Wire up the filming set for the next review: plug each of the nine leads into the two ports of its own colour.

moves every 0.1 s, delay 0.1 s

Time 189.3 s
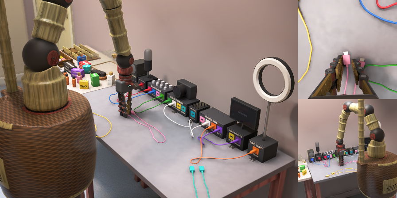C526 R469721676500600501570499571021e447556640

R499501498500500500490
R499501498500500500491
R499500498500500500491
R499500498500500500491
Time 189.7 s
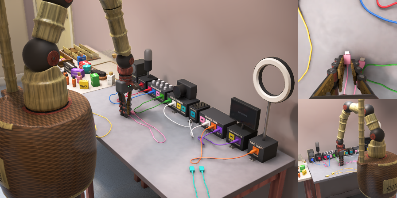C526 R469722676500600501570499571017e447556640

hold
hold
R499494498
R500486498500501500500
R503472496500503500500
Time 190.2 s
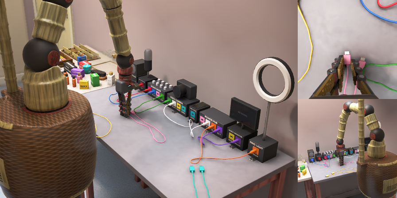C526 R469720675500600501570499571017e446554639

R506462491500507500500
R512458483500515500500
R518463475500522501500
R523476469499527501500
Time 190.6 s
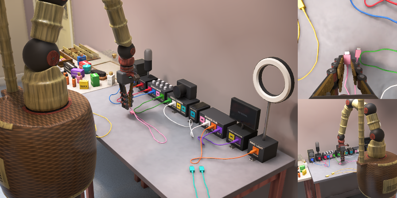C526 R473705670500600501582499557019e445542629

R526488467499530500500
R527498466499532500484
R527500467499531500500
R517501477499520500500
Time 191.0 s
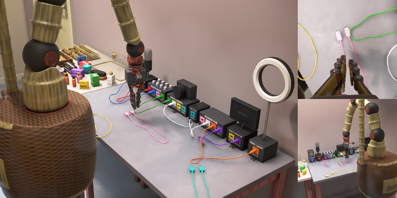C526 R485703657499600501598501518007e452540621

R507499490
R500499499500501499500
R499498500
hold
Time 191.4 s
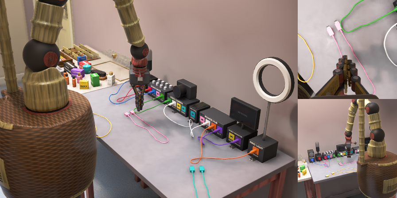C526 R486703655500600501599500511000e453540620

hold
R497499503500497500540
R492498509500493500540
R483498520500487500540
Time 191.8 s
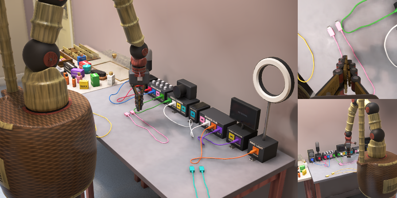C526 R485703656500600501599500515000e452540621

R476498529500481500540
R472498535500478500540
R474498534501478500540
R480498526501483500536
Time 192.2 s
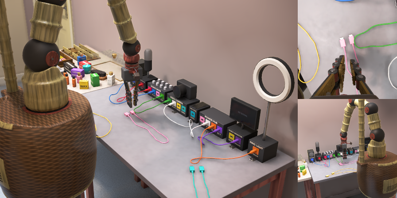C526 R475703670500600500591500541023e445541628

R487498515501489501500
R494498506
hold
R500498498500500500500
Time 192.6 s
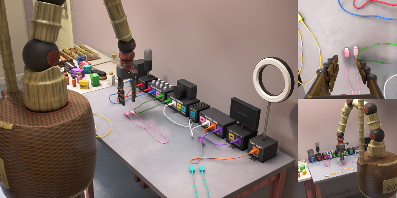C526 R471703674500600501587500550050e443542630

hold
hold
hold
R499499498501500500477
R499500497
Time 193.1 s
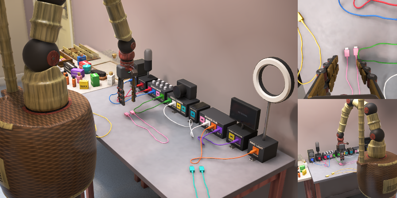C526 R471703674500600500586500550050e443541630

R498507496
R498516496500501500500
R498531497
R500539499
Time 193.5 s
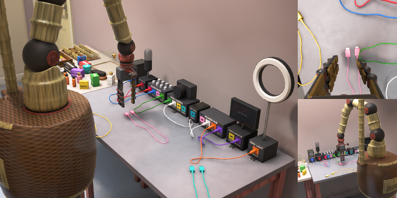C526 R471707673500600501587500550050e445546633

R500537499
R500526499
R501513499
R498512497500500500462
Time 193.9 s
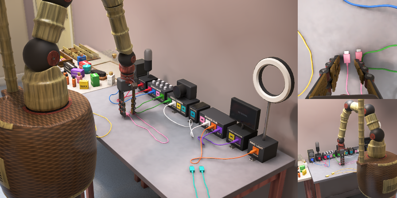C526 R472719674500600501587499549038e448553637

hold
R500508499499500501500
hold
hold
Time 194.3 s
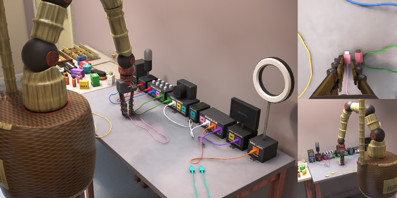C526 R471721673500600501587500550018e448555638

hold
hold
hold
R500498499
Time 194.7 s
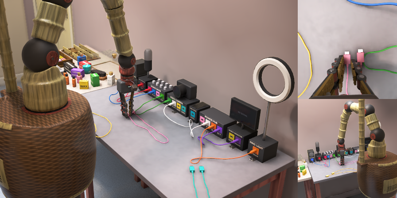C526 R471721673500600501587500550017e449555638

R501491498
R503476496500502500500
R505462491500506500500
R511457483500512500500
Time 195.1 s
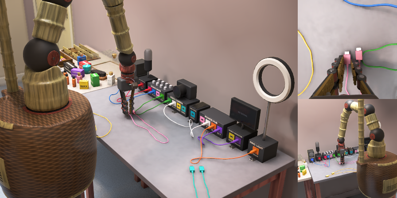C526 R472716673500600501588500548017e448552636

R516462475500517500500
R521474470500522500500
R524486469499525500500
R526496468499527500500
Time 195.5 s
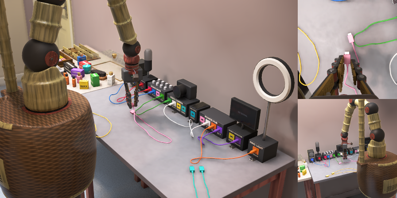C526 R480703662500600501598500520017e449540623

R527500468499527500500
R529501469500526500500
R532499471500526499500
R537497475500526499500
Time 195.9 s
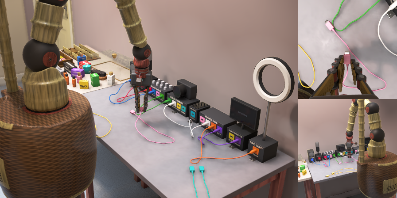C526 R493703650500600501599500483017e456541616

R542495478499526499500
R548493482499526500500
R552492485499526500500
R556491487500527499500
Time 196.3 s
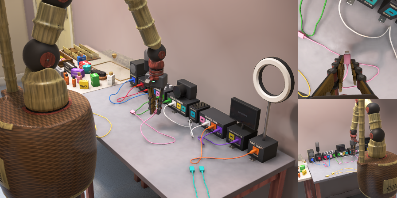C526 R511701643500600501586501449017e465543611

R558490489500526499500
R559490490500524499500
R558492491499520499500
R553501493499514499500
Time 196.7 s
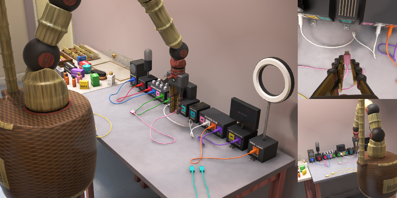C526 R535698639500600501564501423017e475548607

R544511496500509499500
R530525499
R518532502
R507530502
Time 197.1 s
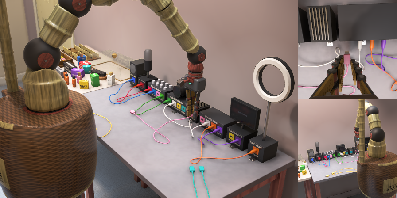C526 R549707639499600500558501418017e485559608

R503519502
R500508501
hold
hold
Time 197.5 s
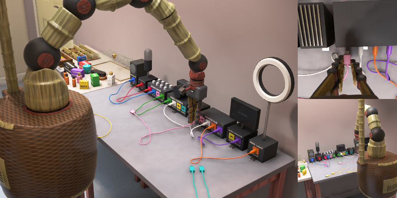C526 R550712639501600501558500419017e487564609

hold
hold
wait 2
R498499501
hold
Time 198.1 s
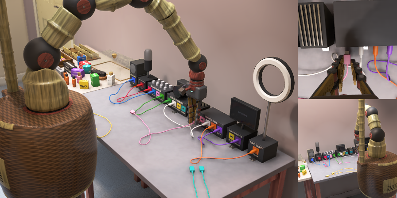C526 R550713640501600501558500419017e487564609

R498498501
hold
hold
hold
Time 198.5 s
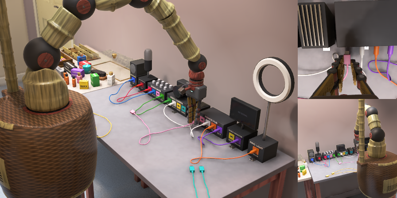C526 R550713640501600501558500419017e486564609

R502498501500501500500
R505498503
R507498504
R507498504
R506497504
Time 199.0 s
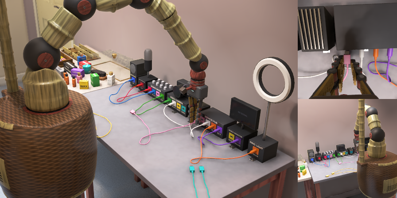C526 R552713641500600501557500418017e488565610

R504497503
R503497503
R505497503
R506496504501500498500
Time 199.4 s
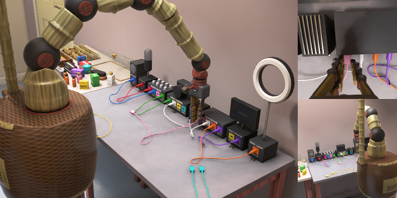C526 R554712642500600500557500418017e488567610

R506496505
hold
R505496504
hold
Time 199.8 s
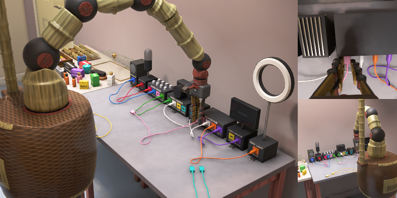C526 R554712643500600500557500418017e489567611

hold
hold
R507496505
R509495507
R511494508502500497500
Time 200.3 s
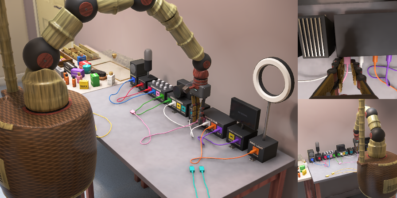C526 R555712643500600500557500418017e489567611

R512494509
R513493509
hold
R509495507
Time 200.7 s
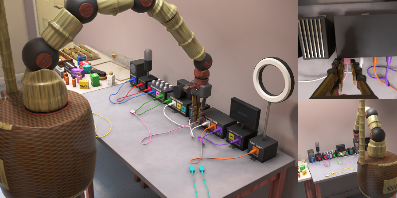C526 R555712643499600499558500418017e490569611

R505497504502501496500
R501498501502501497500
R498499499501501499500
R497499499
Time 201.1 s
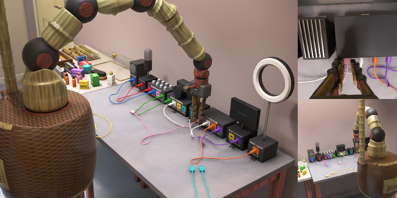C526 R555712643500600500557500418017e489568611

hold
hold
R498499499500500500510
R498499500500500500508
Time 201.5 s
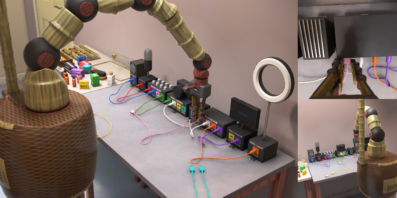C526 R555712643500600500557500418017e489567611

hold
hold
R499498499
hold
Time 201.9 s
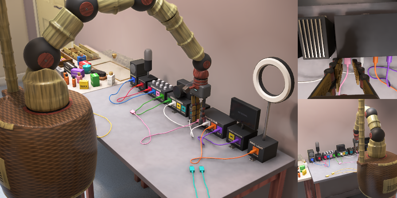C526 R555712643500600500557500418027e488567611

hold
hold
R499498500
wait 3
R499499499
R499500499
R499501499500499500500
